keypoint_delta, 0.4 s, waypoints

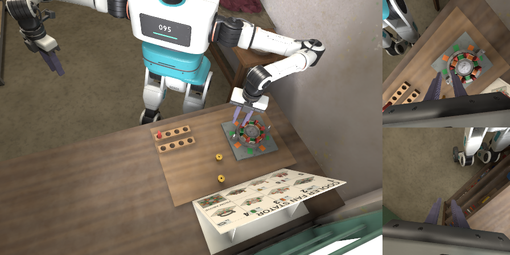R -493 708 679, 0 100 0, 84 0 -54, 32. L 259 783 516, 0 100 0, 95 0 -31, 30. Base. Camera 900, 6 85 52, 100 -8 0

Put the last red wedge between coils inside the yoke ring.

R500500499 L391503488500500536503501465 B500500500
